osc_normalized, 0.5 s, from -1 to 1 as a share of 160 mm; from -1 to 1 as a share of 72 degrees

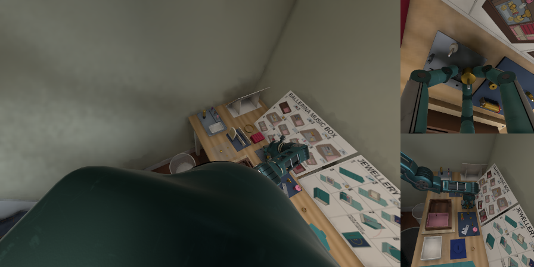R 522 -228 805, -2 -5 -100, -62 -79 6, 26, tips 0 -26 152, 17 10 152, -15 9 152. Base. Camera 89 29 1607, 43 22 -88, 45 -89 0

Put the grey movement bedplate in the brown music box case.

[-0.097, 0.052, 0.286, -0.117, -0.280, 0.008, 0.86, 0.000, 0.035, -0.019, -0.044, -0.025, -0.037, 0.044, -0.025, -0.038, 0.000, 0.000, 0.000]
